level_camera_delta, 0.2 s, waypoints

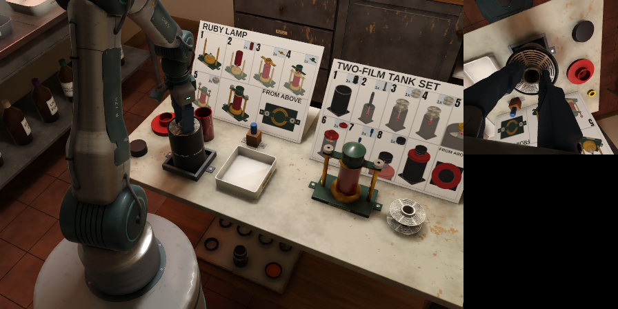R -177 783 942, -6 100 7, -47 -9 88, 32. Base. Camera 945, -3 70 71, 100 5 0

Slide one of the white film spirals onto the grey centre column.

R500532500500500500468 B500500500
